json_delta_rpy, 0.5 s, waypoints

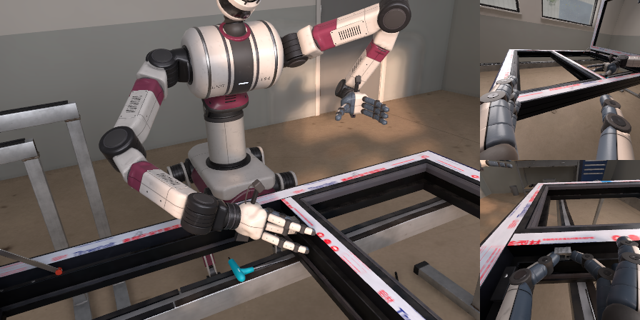R 730 -79 684, 2 92 -38, 100 0 5, 16, tips 0 -10 145, 23 90 138, 0 24 147, -23 90 138. L 468 335 811, 90 -42 -13, -43 -90 2, 126, tips 0 76 145, 23 -74 147, 0 -74 147, -23 -74 147. Camera 1382 -423 1185, -86 30 -41, 36 93 -8

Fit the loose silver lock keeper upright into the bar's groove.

{"right": {"position": {"x": 4.5, "y": -9.4, "z": 1.2}, "rotation": {"roll": -0.2, "pitch": 0.0, "yaw": 0.0}, "grip": 0.24, "thumb": {"thumb_x": 0.0, "thumb_y": -14.0, "thumb_z": 0.3}, "index": {"index_x": 0.0, "index_y": 3.4, "index_z": -2.1}, "middle": {"middle_x": 0.0, "middle_y": 9.0, "middle_z": 0.2}, "ring": {"ring_x": 0.0, "ring_y": 3.0, "ring_z": -2.0}}, "left": {"position": {"x": 0.2, "y": 0.2, "z": 0.0}}}
